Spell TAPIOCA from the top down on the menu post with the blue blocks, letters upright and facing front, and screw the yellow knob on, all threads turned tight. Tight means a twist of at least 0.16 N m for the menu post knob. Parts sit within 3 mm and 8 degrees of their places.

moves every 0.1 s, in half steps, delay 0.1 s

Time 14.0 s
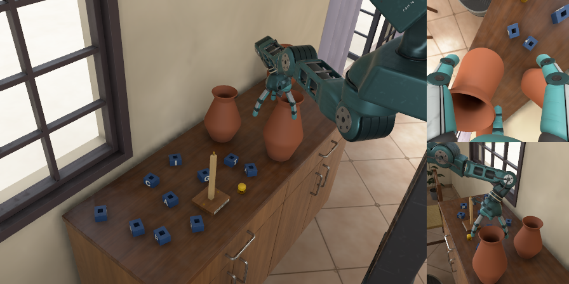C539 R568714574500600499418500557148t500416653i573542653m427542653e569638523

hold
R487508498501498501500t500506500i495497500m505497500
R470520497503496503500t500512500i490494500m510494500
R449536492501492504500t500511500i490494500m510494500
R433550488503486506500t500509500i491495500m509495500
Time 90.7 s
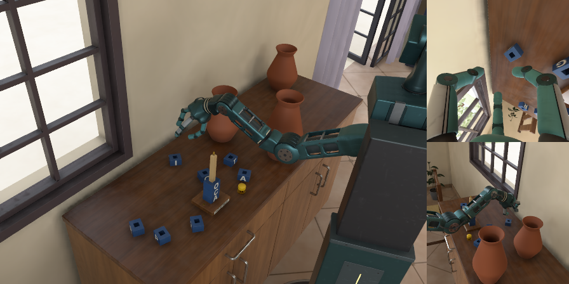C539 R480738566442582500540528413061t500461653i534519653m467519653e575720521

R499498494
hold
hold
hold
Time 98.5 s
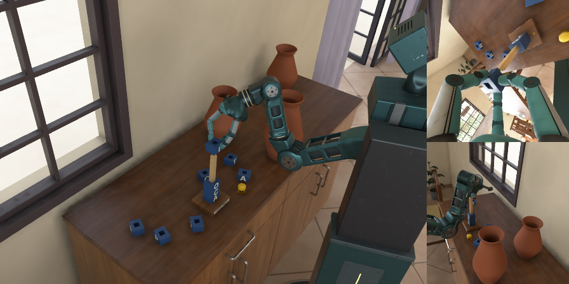C539 R514710515460582459590529468029t500472653i508505646m473516653e579727520

R498498501506496498500m520487491
R498500501509494496500m520487491
R498510501
R500520500
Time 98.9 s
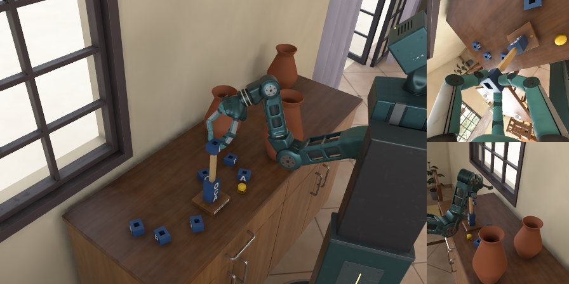C539 R513710515462584461592528472029t500472653i508505647m473515653e578725520

R500526500
R501526502
R501530502
R500536500
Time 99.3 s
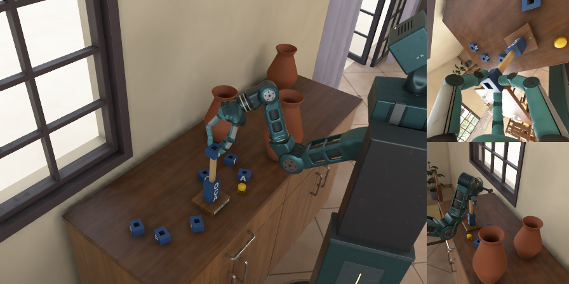C539 R513715515463584461592528473029t500472653i508505647m473515653e580729518

R502554499502500499500
R500568500
R500576500
R502578499
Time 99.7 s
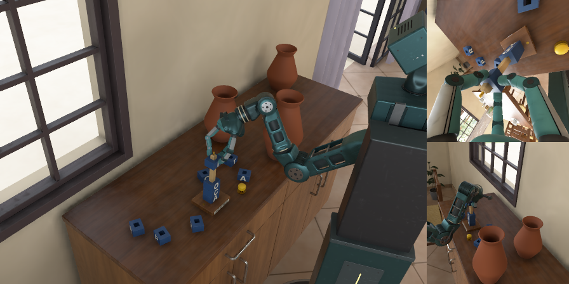C539 R513728515463585462592528473029t500472653i508504646m473515653e586736516

R503570501
R501556502
R500540500t499515495i499499499m521487491
R502526499t499515495
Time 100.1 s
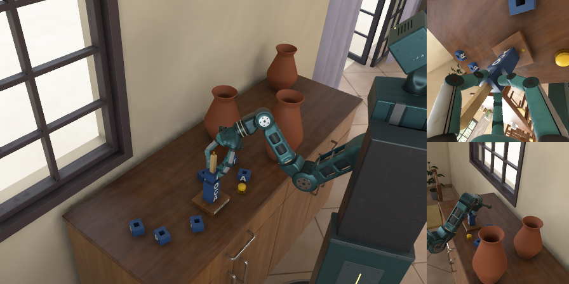C539 R513741515463585462592528473029t500472653i508504646m473515653e593743512

R502512499m521487490
Rt499517494i498499499m522487490
Rt499515494i501500500m520488491
Rm520488491
Rt499516494i499500499m521487490
Rt499517493i497498498m523486489
